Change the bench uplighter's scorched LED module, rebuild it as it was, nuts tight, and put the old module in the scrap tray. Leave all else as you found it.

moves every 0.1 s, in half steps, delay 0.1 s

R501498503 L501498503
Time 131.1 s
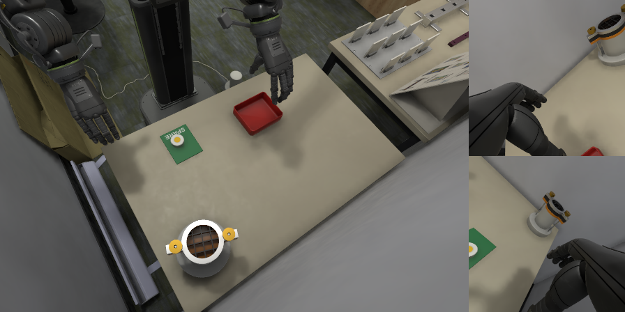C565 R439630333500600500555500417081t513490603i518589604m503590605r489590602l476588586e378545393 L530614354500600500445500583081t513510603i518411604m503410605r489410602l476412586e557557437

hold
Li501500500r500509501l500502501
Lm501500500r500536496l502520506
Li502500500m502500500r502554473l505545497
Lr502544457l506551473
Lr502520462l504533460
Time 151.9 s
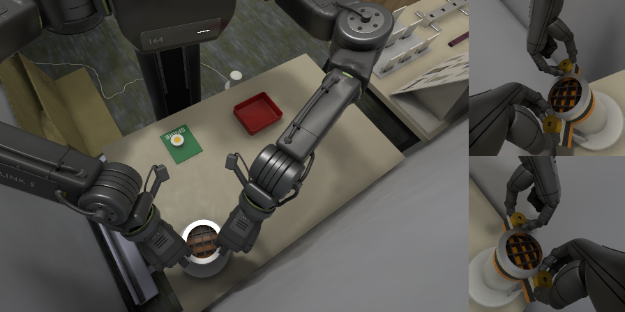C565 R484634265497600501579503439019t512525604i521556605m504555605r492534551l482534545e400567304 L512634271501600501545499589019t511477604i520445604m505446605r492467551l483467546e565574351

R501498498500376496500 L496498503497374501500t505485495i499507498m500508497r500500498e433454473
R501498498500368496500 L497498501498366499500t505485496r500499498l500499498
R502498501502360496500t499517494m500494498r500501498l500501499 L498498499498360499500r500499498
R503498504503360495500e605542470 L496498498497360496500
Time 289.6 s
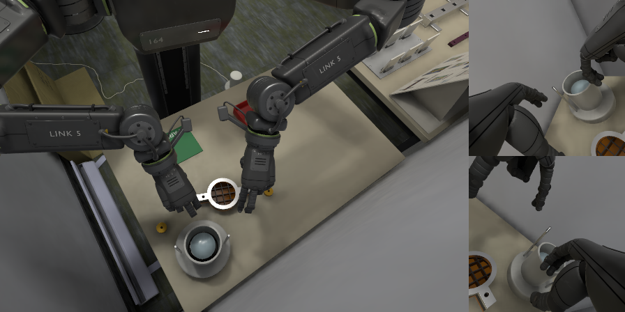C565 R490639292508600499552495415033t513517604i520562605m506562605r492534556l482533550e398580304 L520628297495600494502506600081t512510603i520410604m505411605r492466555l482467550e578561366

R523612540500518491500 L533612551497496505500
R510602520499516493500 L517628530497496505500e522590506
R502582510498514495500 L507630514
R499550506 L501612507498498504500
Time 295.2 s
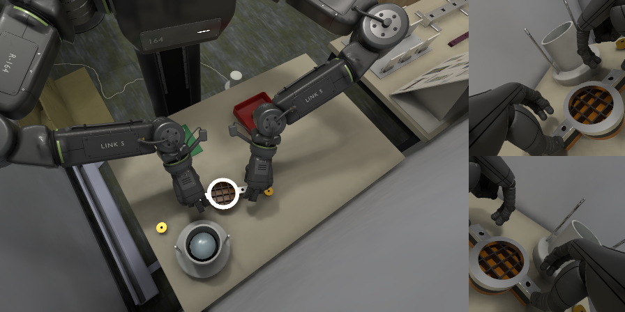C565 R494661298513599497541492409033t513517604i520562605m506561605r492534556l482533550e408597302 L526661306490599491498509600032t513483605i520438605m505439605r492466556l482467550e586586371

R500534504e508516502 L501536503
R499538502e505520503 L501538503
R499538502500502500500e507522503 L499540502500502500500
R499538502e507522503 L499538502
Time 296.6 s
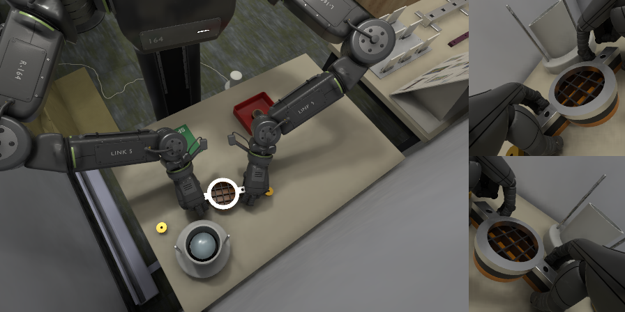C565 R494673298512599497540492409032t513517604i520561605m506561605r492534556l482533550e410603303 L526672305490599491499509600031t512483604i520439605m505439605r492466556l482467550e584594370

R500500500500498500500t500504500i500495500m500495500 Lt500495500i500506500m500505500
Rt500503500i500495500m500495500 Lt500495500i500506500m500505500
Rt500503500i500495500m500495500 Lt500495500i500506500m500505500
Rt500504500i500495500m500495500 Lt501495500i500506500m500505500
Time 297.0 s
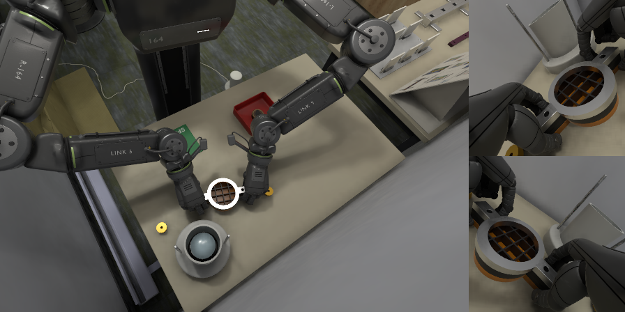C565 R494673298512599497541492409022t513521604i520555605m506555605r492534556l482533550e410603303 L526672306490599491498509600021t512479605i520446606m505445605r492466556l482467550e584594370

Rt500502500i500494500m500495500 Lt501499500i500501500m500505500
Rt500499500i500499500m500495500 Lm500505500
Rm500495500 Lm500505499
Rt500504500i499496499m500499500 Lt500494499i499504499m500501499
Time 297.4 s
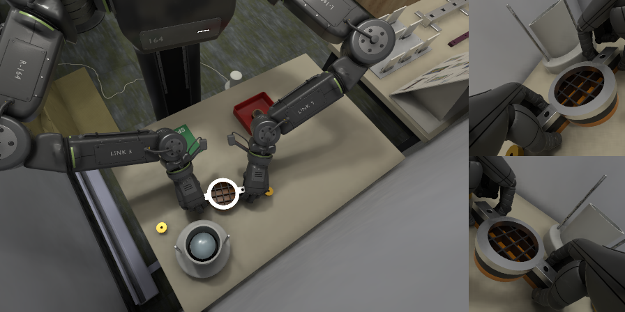C565 R494673298512599497541492409017t513521605i520552606m506549606r492534556l482533550e410603303 L526672305490599491498509600017t512479605i520448606m505451606r492466556l482467550e584594370

Rt500511498i499493498m499497498r500500498l500500499 Lt501488497i499507498m500503498r500500499l500500499
Rt501517495i499490497m499495496l501500498 Lt502482495i499510497m500506497r500500497l501500498
Rt501518494i499490496m499493496r500500497 Lt502480494m500508496
R500498500t501518495i498489497m500493497l501500498 L500500500i498510497l501500498
R500492500r500500498l501500498 L500494500r500500498l500500498
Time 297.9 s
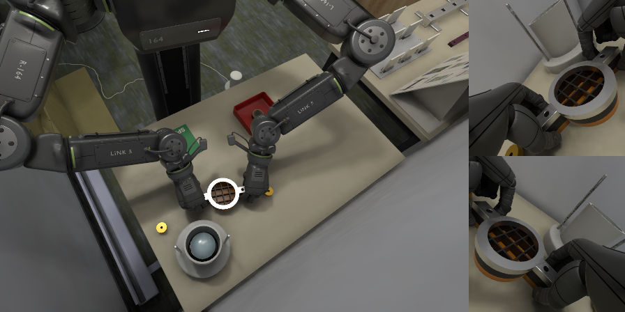C565 R494673298512599497541492409014t513523604i521550606m505548605r492534553l483533549e410603303 L526673306490599491498508600014t513477605i521449606m505452605r492466553l483467548e584594370

R500484500r500500498l500500498 L499486502r500500498l500500498
R499478502i498489496r500500498l500500498 L499478502r500500498l500500498
R498474504 L499474502
R498480504r500500498l500500498 L499480502r500500498l500500498e503484499
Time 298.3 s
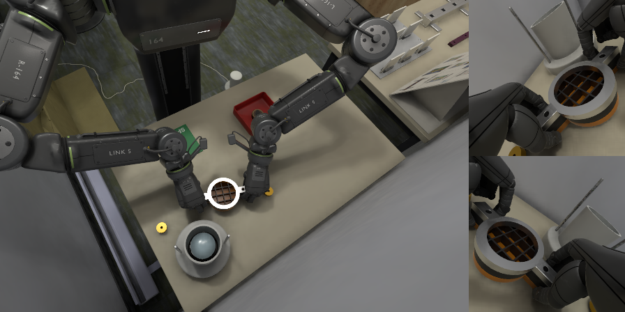C565 R494671298513599497541492409014t513523605i520550606m506548605r492533551l482533546e410602303 L526671305490599491498509600013t513477605i520449606m506452605r492466551l482467546e584593370

R499488502 L499488502e501490498
Le499494497
Rr500501498l500501499 Lr500499498l500499499
hold
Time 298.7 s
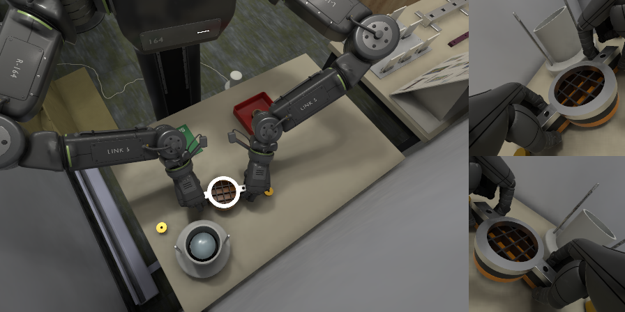C565 R494669298512599497541492409014t513523605i520550606m506548605r492533549l482533545e409601303 L526669305490599491498509600013t513477605i520450606m506452605r492466549l482467544e585592370

hold
R499478502 L499478502
R499456502 L499454502m499507497r499499499l500499499
R499422502t500518494r499501499l500501499e491454491 L499420502e507444508
R499396502e489440490 L500394500e512424508
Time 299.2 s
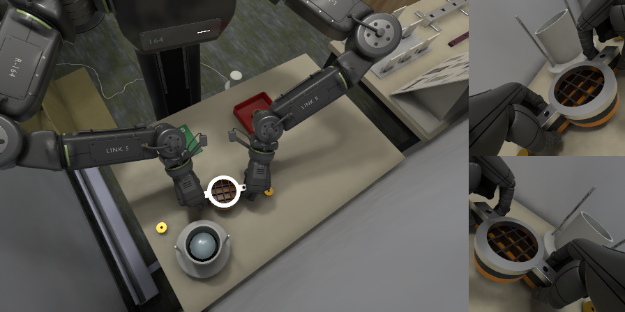C565 R494666298513599497541492409014t513523605i520550606m506548605r492534548l482534544e409600302 L526666305490599491498509600013t513477605i520449606m505452605r492465548l482466544e585590371

R497378496e486426491 L498378495e506412507
R494372488e485406495 L495374487500502500500e499408506
R487378467500500500500e475404501 L487378467t500482494e486412493
R479388446e463416509 L479388446e471422477
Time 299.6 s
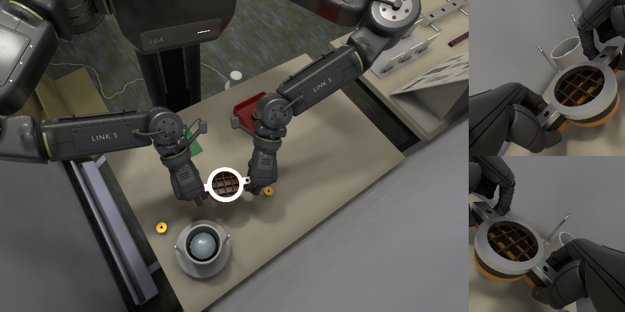C565 R494648297513599497541492409014t513523605i520550606m506548605r491535547l482535543e407589301 L526648304490599491498509600013t513477605i520449606m505452605r491464547l482465543e587577372

R471408422e452440517 L469406421e455436459
R464426403e449458520 L464426403e441454443
R461442391e453480520 L459444390e431470434
R458454387498502499500 L458454387e426484432
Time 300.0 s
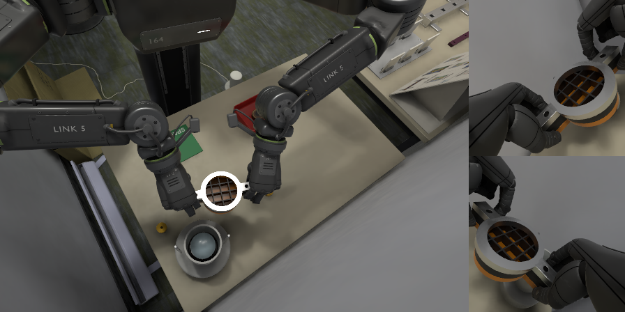C565 R490632286512599497540492409014t513523604i520550606m506548605r491535547l482535543e400577303 L522632293490599491499508600013t513476604i520449606m505452605r491464547l482465543e580565367

R463468396 L461468395e428496437
R469484412 L467482411e435508445
R477508441 L478506439e453518460
R487526467 L488526465e471524473
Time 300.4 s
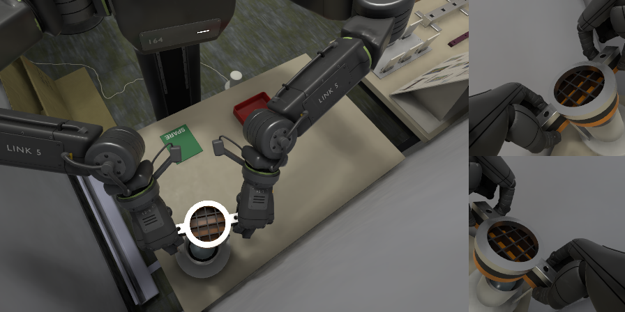C565 R483626268513599497540492408014t513523604i520550606m506548605r491535547l482535543e394575305 L515626275490599492499508600013t512477604i520449606m505452605r491464547l482465543e569563356

R495526487 L495528487
hold
hold
hold
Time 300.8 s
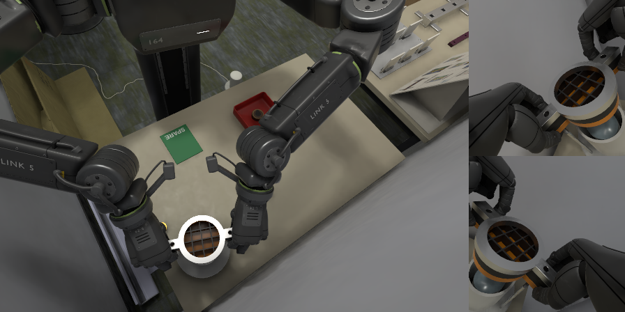C565 R482630263513599497539492408014t513523604i520550606m506548605r491535547l482535543e394577306 L514630270490599492499508600013t512477604i520449606m505452605r491464547l482465543e565566353

hold
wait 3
R503498504 L503500504
hold
hold
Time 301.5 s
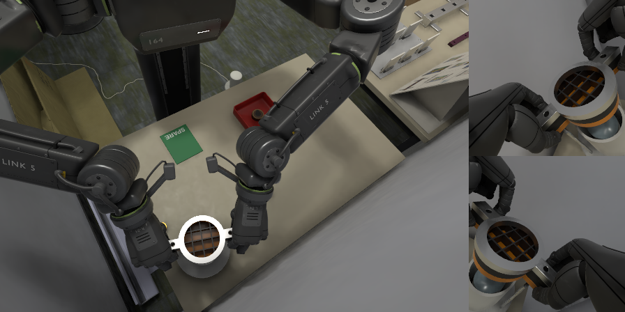C565 R482630263513599496539492408014t513523604i520550606m506548605r491535547l482535543e394577306 L514630270490599491499509600013t512477604i520449606m505452605r491464547l482465543e565566353

Rt499517494i499490496r500501500
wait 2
R500498504 L501498503500502500500
R500502504500500500500 L499502502
R500508504 L499508502t499483495
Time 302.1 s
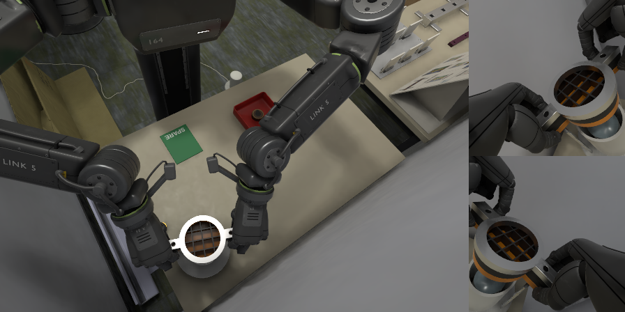C565 R482630263513599496539492408014t513523604i521550606m506548605r491536547l482535543e394577305 L514630270490599491499509600013t512477604i520449606m505452605r491464547l482465543e565566353

R501516503 L499514502
R501520503 L501520503
R501522503 L500520504
R501516503 L501518503
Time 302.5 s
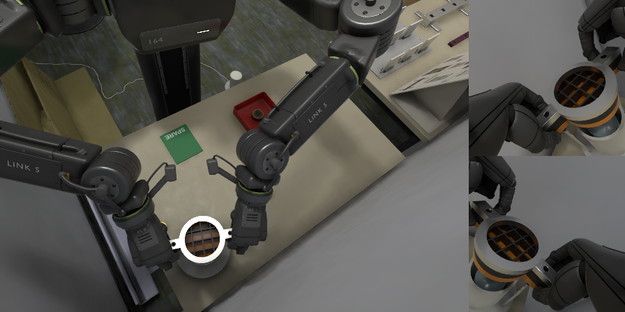C565 R482633263513599496539492408014t513523604i521550606m506548605r491536547l482535543e394578305 L514633270490599491499509600013t512477605i520450606m505452605r491464547l482465543e565568352

R501508503
hold
hold
hold
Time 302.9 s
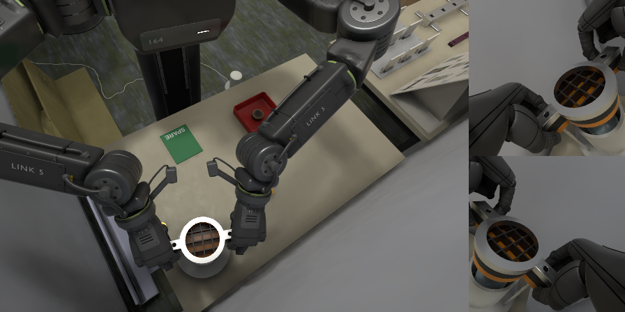C565 R482635263513599496539492408014t513523604i521550606m506548605r491536547l482535543e394580305 L514635270490599491499509600014t512477605i519450606m505452605r491464547l482465543e565569352

hold
R500500500 L499498502
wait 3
R501498503500500500500 L503498499498502499500
R501500503500502500500 L503498499498504499500i499508497m500506497
L503498499
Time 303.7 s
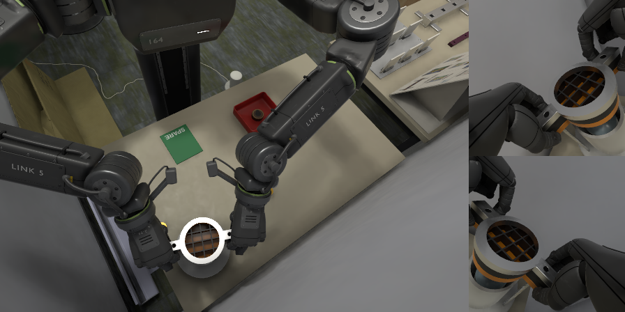C565 R482635263513599496539492408014t513523604i521550606m506548605r491536547l482535543e394580305 L514635270490599491499509600014t512477605i519450606m505453605r491464547l482465543e565569352

hold
R502498501
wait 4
R501500503 L502500501
hold
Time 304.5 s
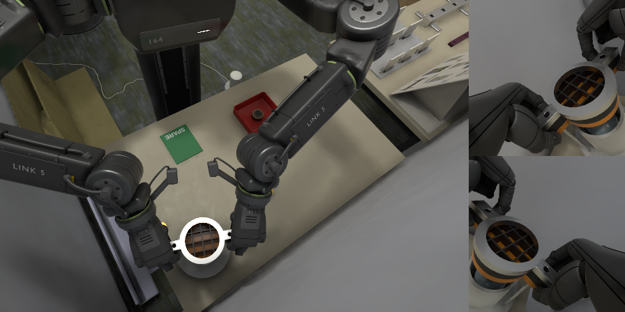C565 R482635263513599496538492408014t513523604i521550606m506548605r491536547l482535543e395580305 L514635270490599491501509600014t512478605i520450606m505453605r491464547l482465543e565569352

hold
hold
R501498503
R500498504 L501500503
hold
hold
R501498503
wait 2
R502498501500498500500 L502498501
R503500499 L502498501499498502500
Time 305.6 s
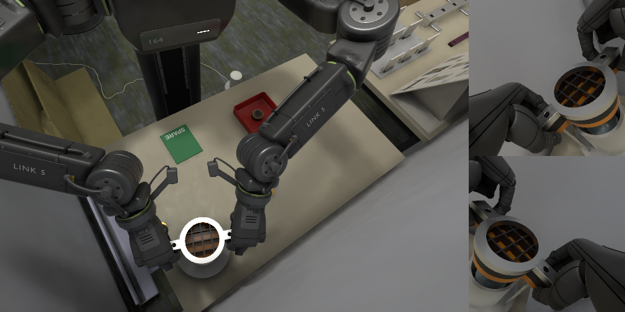C565 R482635263513599496538492408014t513523604i521550606m506547605r491536547l482535543e394580305 L514635270490599491501509600014t512478605i520450606m505453605r491464547l482465543e565570352

hold
R502500501500498500500
Rt500518495 L502498501500500500500
hold
hold
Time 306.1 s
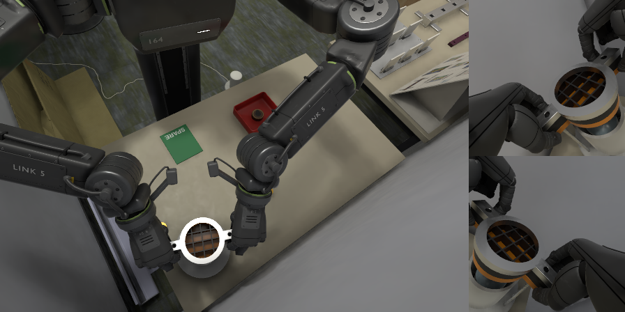C565 R482636263513599497539492408014t513522604i521550606m506547605r491536547l482535543e395580305 L514635270489599491500509600014t512478605i520450606m505453605r491464547l482465543e565570352

hold
R502500501
R503500499 L501498498
hold
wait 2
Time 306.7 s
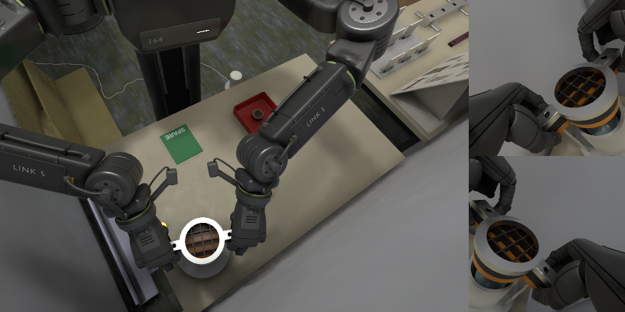C565 R482636263513599497539492408014t513522605i521549605m505547605r491536547l482535543e395580305 L514635270490599491500509600014t512478605i520450606m505453605r491464547l482465543e565570352

R501500498 L503500499
hold
R501500498
hold
L501498498
R501500498
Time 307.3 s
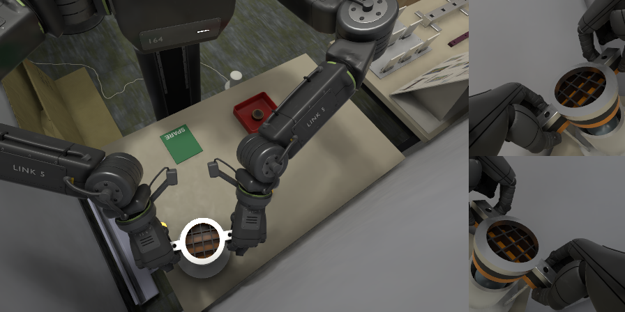C565 R482636263513599497539492408014t513522605i521549605m505547605r491536547l482535543e395580305 L514635269490599491500509600014t512478605i520450606m505453605r491464547l482465543e565570352

Rt500519494m499496498
hold
R501500498500498500500
L502500501500498500500
Lt500481494i500507498
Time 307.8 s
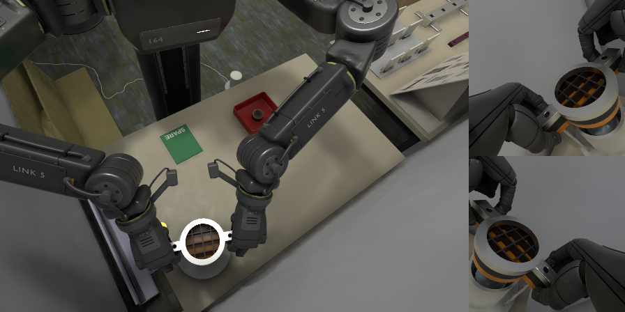C565 R482636262513599497539492408014t513522605i521549605m505547605r491536547l482535543e395580305 L514635269490599491500509600014t512478605i520450606m505453605r491464547l482465543e565570352

R501500498
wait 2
R501500498
R501500498498498499500
hold
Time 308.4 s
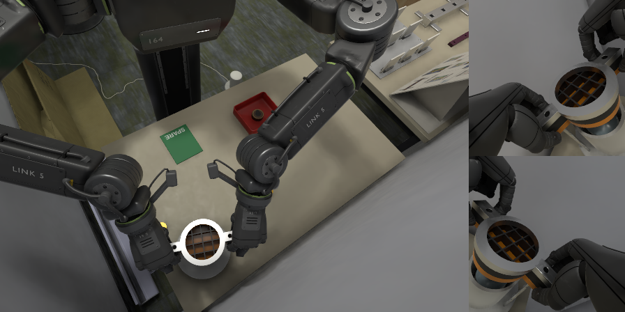C565 R482636262513599497540492409014t513522605i521549605m505547605r491536547l482535543e395580305 L514635269490599491499509600014t512477605i521450606m505452605r491464547l482465543e565570352

hold
hold
R503498499
R502496501 L502500501500498500500
hold
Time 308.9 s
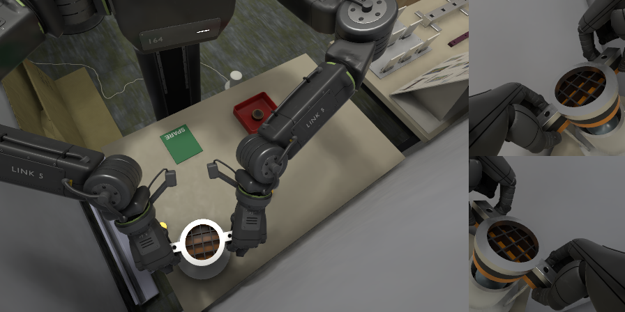C565 R482636262513599497540492409014t513522605i521549605m505547605r491536547l482535543e395580305 L514635269490599491499509600014t512477605i521450606m505452605r491464547l482465543e565570352

R502496501500498500500
hold
hold
hold
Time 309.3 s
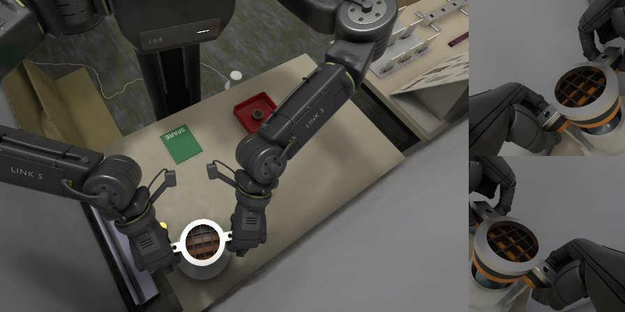C565 R482636262513599497541492409014t513522605i521549605m505547605r491536547l482535543e395580305 L514635269490599491498509600014t512477605i521450606m505453605r491464547l482465543e565570352

R502498501499502502500 L502500501498502499500
R502500501 L501500498498504499500
hold
hold
hold
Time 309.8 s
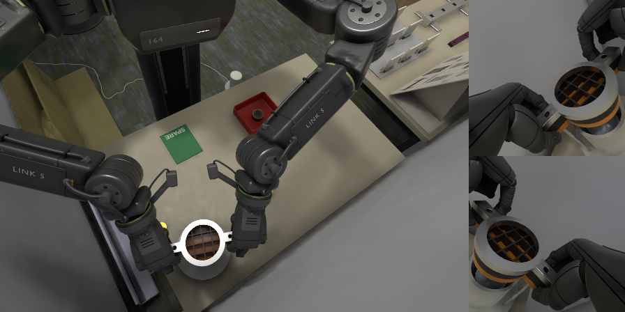C565 R482636262513599497540492409014t513522605i521549605m505547605r491536547l482535543e395580305 L514635269490599491499509600014t512477605i521450606m505453605r491464547l482465543e564570352

hold
hold
R500498500500502500500
L500500500499502502500
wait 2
Rt499519494
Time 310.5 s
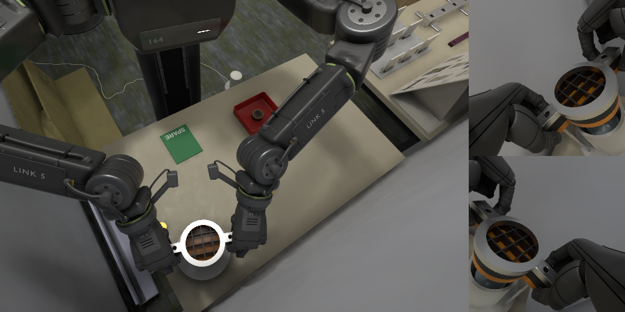C565 R482636262513599497539492408014t513522605i521549605m505547605r491536547l482535543e395580305 L514635269490599491499509600014t512477605i521450606m505453605r491464547l482465543e565570352

hold
Lt500481494i498508497m499505498
R501500503498498499500 L499500502500500500500
R501502503500496500500 L500502504500498500500
R499504502 L500504504
R500506500 L500506504
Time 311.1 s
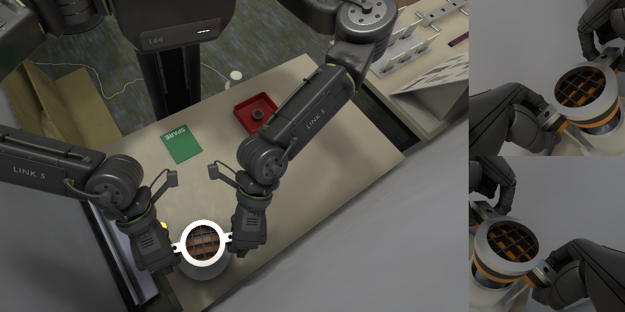C565 R482636262513599497540492409014t513522604i521549606m505547605r491536547l482535543e395580305 L514635269489599491499509600014t512477605i521449606m504452605r491464547l482465543e565570352

hold
hold
hold
hold
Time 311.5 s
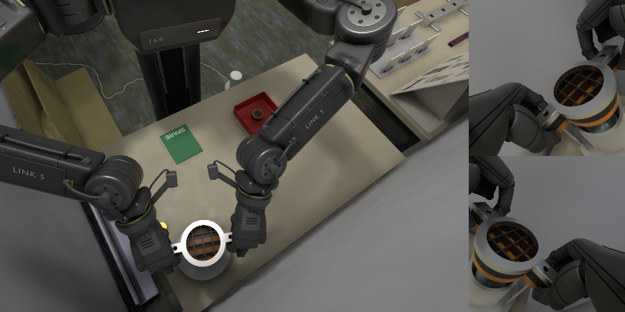C565 R482636262513599497540492409014t513522604i521550606m505547605r491536547l482535543e395580305 L514636269490599491498509600014t512477605i521449606m504452605r491464547l482465543e565571352

hold
hold
L500500500
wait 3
R501502503
R501500503
R500500504
hold
hold
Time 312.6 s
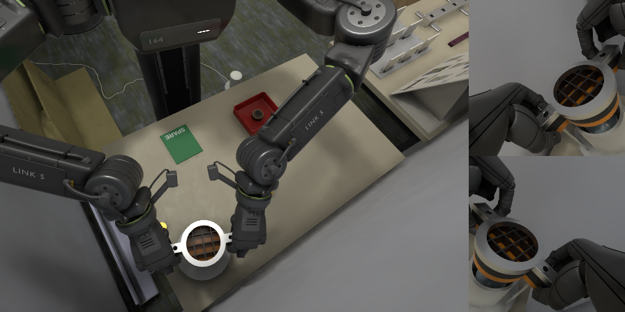C565 R482636262513599497540492409014t513523604i521550606m505547605r491536547l482535543e395580305 L514636269489599491498509600014t512477605i521449606m504452605r491464547l482465543e565571352

hold
R500502500
R501502498
hold
L499500502
